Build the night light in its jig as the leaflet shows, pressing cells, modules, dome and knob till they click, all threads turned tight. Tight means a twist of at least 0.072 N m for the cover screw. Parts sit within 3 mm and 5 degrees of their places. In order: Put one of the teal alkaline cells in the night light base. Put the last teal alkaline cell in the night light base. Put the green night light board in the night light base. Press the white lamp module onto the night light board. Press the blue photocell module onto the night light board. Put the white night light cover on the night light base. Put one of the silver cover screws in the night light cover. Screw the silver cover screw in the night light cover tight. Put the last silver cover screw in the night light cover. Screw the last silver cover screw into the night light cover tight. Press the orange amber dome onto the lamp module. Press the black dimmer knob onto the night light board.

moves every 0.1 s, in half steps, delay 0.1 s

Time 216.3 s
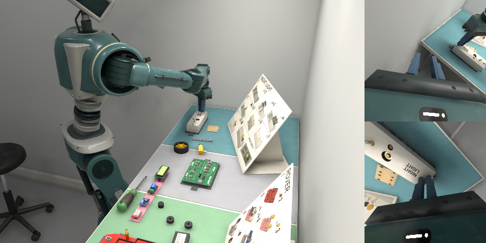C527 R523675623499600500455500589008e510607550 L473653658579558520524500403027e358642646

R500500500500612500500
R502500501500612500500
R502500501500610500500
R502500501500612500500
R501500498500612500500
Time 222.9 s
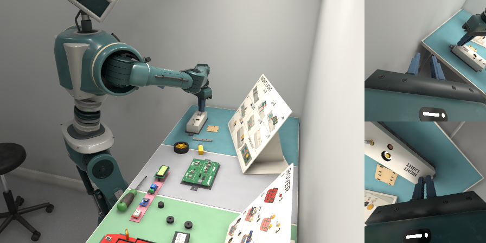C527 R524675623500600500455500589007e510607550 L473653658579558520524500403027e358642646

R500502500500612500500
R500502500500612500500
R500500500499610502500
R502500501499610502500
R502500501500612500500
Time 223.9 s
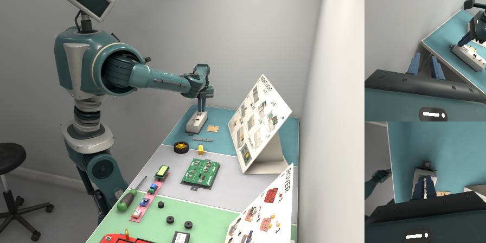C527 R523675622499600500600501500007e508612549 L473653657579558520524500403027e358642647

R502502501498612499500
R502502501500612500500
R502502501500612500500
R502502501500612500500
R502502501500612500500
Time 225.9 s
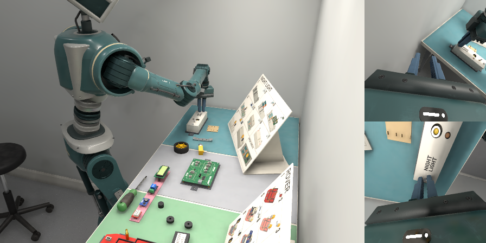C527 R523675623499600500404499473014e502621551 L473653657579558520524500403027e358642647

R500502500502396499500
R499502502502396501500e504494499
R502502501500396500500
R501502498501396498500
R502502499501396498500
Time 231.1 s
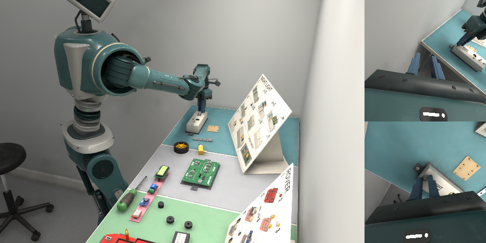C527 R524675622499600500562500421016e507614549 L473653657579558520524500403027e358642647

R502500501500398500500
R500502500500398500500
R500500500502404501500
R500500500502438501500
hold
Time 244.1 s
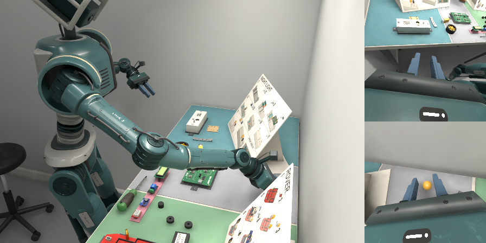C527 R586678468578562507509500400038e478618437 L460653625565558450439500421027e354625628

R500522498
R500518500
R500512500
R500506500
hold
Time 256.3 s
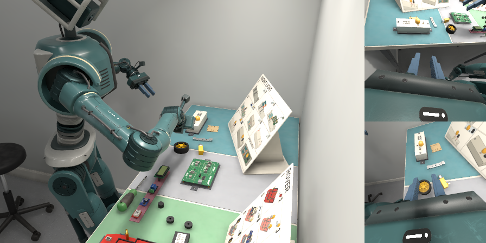C527 R503653541521560577597500474032e474611426 L460653625565558450439500421027e354625628

Re467562510
R500500502500498500500e466562514
Re465562518
Re461562523
Re460562527
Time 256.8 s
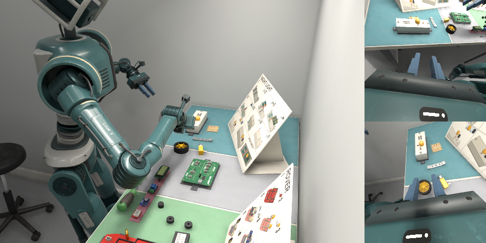C527 R503653541520560577597500475032e466627428 L460653625565558450439500421027e354625628

Re457562532
Re456562540
Re455558546 L500500500
Re452556553
Re455552557
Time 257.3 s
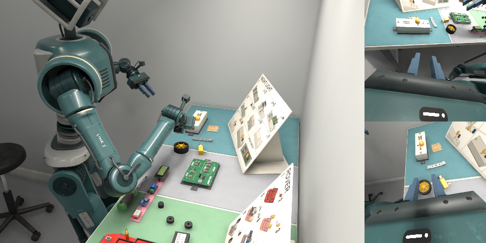C527 R503653541520560577597500475032e454643438 L460653625565558450439500421027e354625628

R500500500e470532538
hold
hold
hold
R498500486
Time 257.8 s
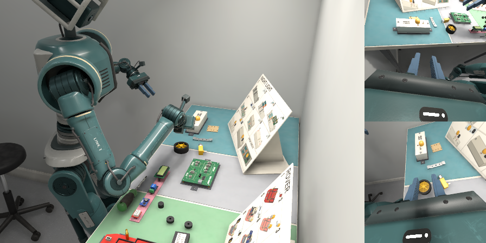C527 R503653541520560577597500474032e448650445 L460653625565558450439500421027e354625628

R493502471
R485504450502498500500
R480504432
R477506415500498500500
R475506403500496500500e443468419
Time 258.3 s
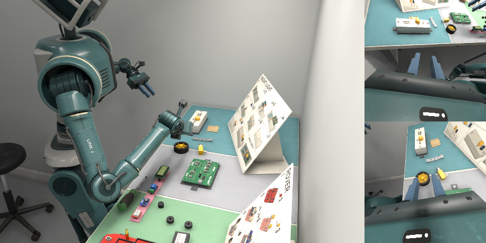C527 R500654529520559578597500475032e443648436 L460653625565558450439500421027e354625628

R474506397502496500500
R472504395
R471506393500498500500
R471508393500496500500
R474510395502496500500e429444452
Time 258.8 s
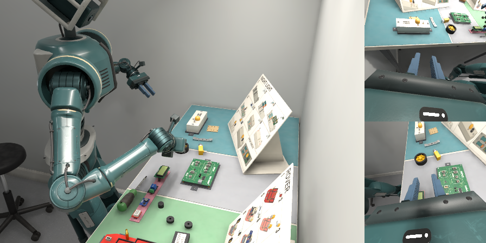C527 R492656500518559579597500478032e426635413 L460653625565558450439500421027e354625628

R474512395e425456468
R474516395500498500500e428468482
R474520395500496500500
R474528395
R477538401502498500500
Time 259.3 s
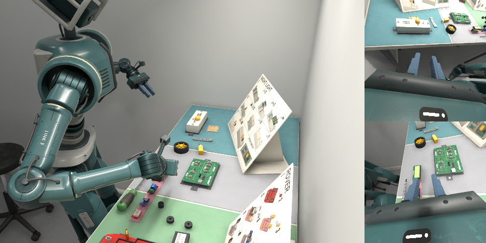C527 R485659472516558580598500481032e407624405 L460653625565558450439500421027e354625628

R480548418
R485554438500498500500
R492552463500498500500
R495544485500498500500
R497532496
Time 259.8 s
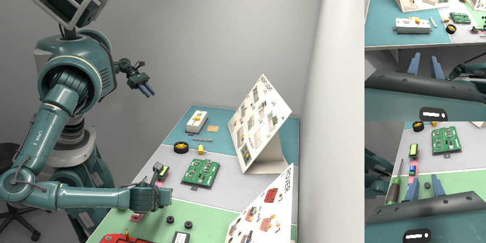C527 R481671455515557581598499482032e400625407 L460653625565558450439500421027e354625628

R500520498
R500510498
R500506500
hold
hold
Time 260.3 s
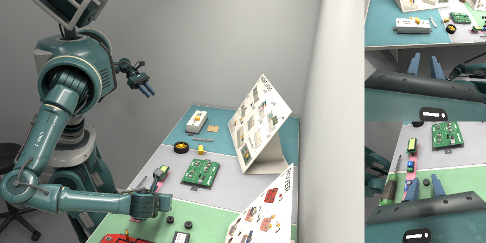C527 R481675455515557581598499483032e400627408 L460653625565558450439500421027e354625628

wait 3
R500510510
R499520518
R501528516500500502500
R500530510
R499524504
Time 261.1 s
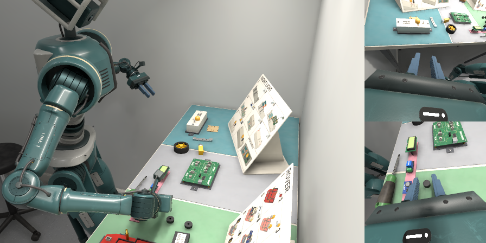C527 R481679458514557581598500483032e401629409 L460653625565558450439500421027e354625628

R500516502
R500508500
hold
hold
R500500500
hold
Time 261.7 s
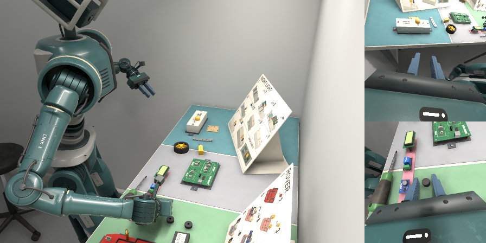C527 R481683458514557581598500483032e402630410 L460653625565558450439500421027e354625628

hold
hold
R500500500500500500468
hold
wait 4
R500494500
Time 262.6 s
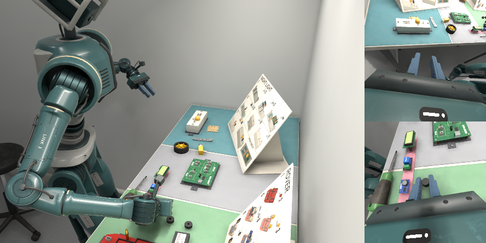C527 R481683458514557581598500483019e402630411 L460653625565558450439500421027e354625628

R500482500
R501466506
R502452514500498500500
R507442531
R511438551500498500500
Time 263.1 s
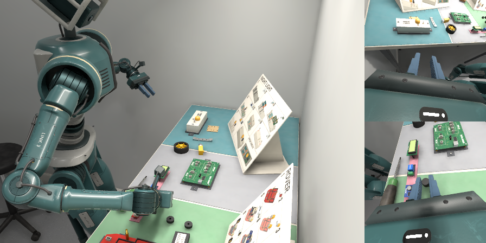C527 R482675460514558581599500483019e401628409 L460653625565558450439500421027e354625628

R516440570500498500500
R519444588502496500500
R523452597
R524460603500498500500
R524466605500498500500e574528518
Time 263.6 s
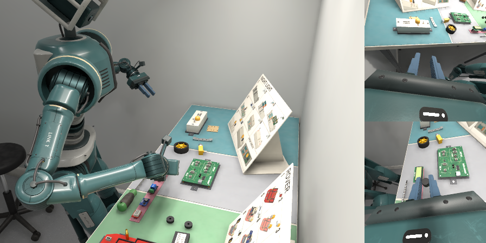C527 R487660482512557581599500486019e410626406 L460653625565558450439500421027e354625628

R527472607e577542533
R527476609502498500500e580552549
R527480609e580554561
R527484611500498500500e580552573
R528488613500498500500e578548584
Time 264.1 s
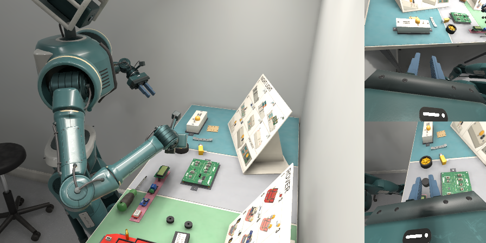C527 R493654511510557581599500488019e431637416 L460653625565558450439500421027e354625628

R527492611500498500500
R527494611500498500500
R527496611500498500500
R527500611500498500500
R528504613500498500500
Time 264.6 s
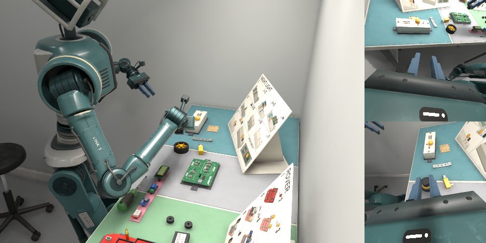C527 R500651541508557582599501490019e450647439 L460653625565558450439500421027e354625628

R528506613500498500500
R528508613500498500500e538500603
R527512611500498500500e532494602
R525516611500498500500e529488598
R527522611500498500500e525480597
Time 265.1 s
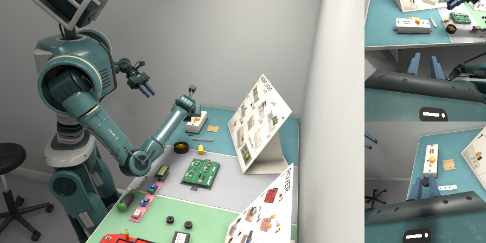C527 R507653570506557582600501492019e462647465 L460653625565558450439500421027e354625628

R526530601500498498500
R521536588500498500500
R516540566500498500500
R509540541
R505536519
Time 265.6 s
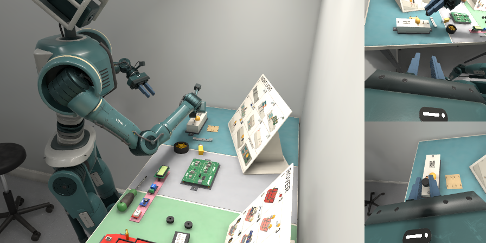C527 R512662593504558582600501495019e467641487 L460653625565558450439500421027e354625628

R503526508
R500516502
R498510500
R500504500
hold
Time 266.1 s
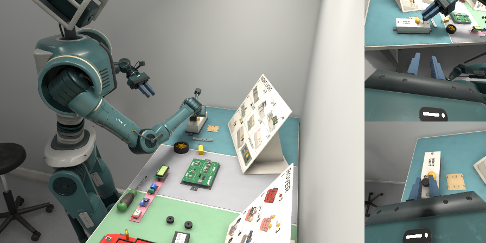C527 R513667595504558582600500494019e466641490 L460653625565558450439500421027e354625628

hold
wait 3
R500502500
R502504500
R502506500
R504506499
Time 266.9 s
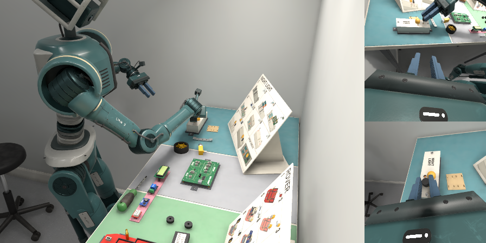C527 R513667595504558582600500494019e466641490 L460653625565558450439500421027e354625628

R502506502
R502504502
R500504500
R500506500
R500506500
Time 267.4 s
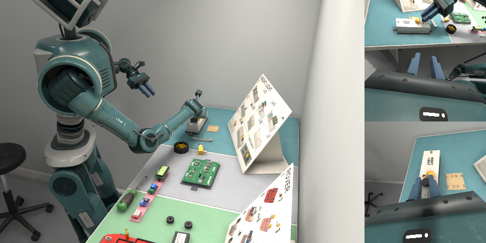C527 R513669595504557582600501494019e466641490 L460653625565558450439500421027e354625628

R500506502
R500506500
R500508498
R500510500500500500500
R500506500
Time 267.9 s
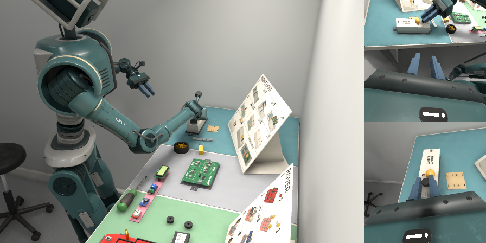C527 R513670595504558582600501495019e465641490 L460653625565558450439500421027e354625628

R500506500
R500508500
R500510500
R498508498498500500500
R500512498
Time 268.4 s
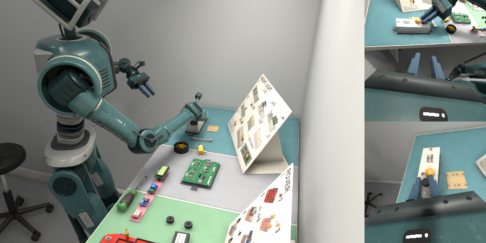C527 R513672595504557582600500495019e465641491 L460653625565558450439500421027e354625628

R500516498
R499520496496500503500
R499526496494500503500
R499530494492500503500
R499536494
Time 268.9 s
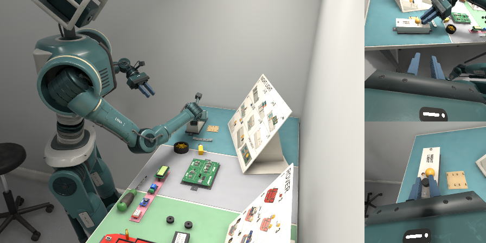C527 R513672595504557582600500495019e465641491 L460653625565558450439500421027e354625628

R499540492490500502500
R497544492
R497548492489500504500
R502502502500500500500
hold
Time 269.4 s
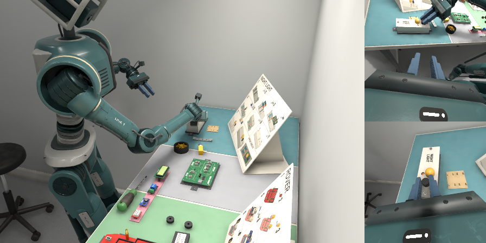C527 R513672595505557582600500494019e465641491 L460653625565558450439500421027e354625628

hold
hold
hold
hold
R502502502500500500526
hold
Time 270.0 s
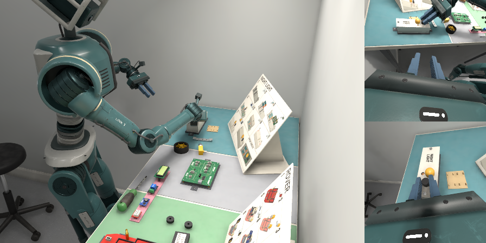C527 R513672595505557582600500494019e465641491 L460653625565558450439500421027e354625628

hold
hold
hold
hold
hold
R500490500
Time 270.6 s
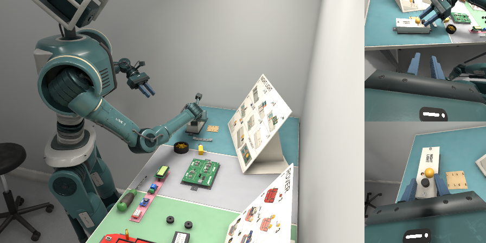C527 R514673595505557582600500494045e465641491 L460653625565558450439500421027e354625628

R500478500
R500458498
R497442496
R497428484
R496420468
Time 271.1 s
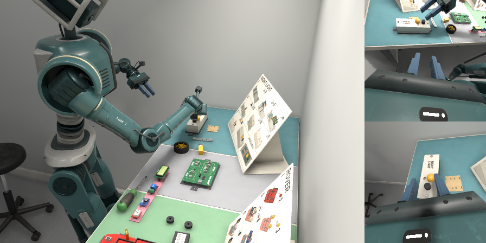C527 R513662595505557582600500494045e467640489 L460653625565558450439500421027e354625628

R497428450e511500459
R495448434e504508451
R495472436e497510450
R497484450e497506460
R497494472
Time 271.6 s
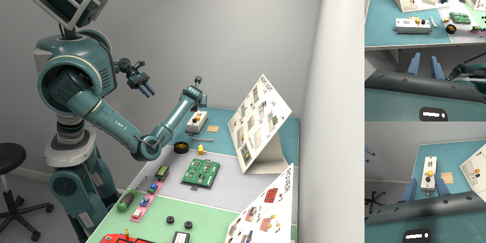C527 R513648580505557582600500494045e469640478 L460653625565558450439500421027e354625628

R498498490
hold
hold
hold
hold
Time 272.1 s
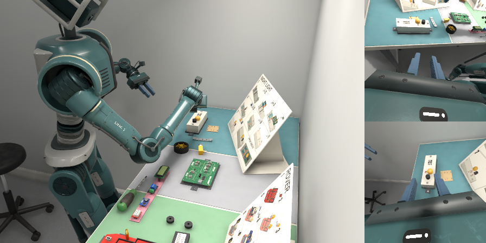C527 R513647578505557582600500494045e469641475 L460653625565558450439500421027e354625628

hold
hold
hold
hold
hold
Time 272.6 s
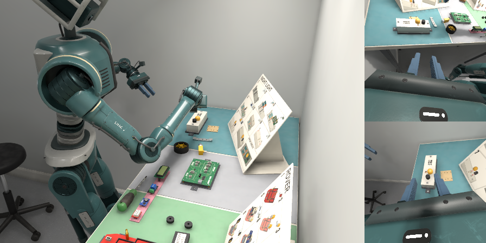C527 R513647578505557582600500494045e469641475 L460653625565558450439500421027e354624628

done
